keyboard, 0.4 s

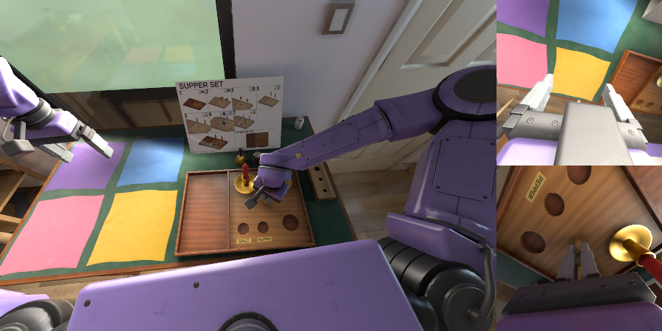R 67 551 210, 0 100 0, -84 0 54, 13. L -437 364 264, 0 100 0, 99 0 14, 94. Base. Head -8 58. Camera 630, 0 85 53, 100 0 0

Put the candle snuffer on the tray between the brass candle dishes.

R> f4 x5
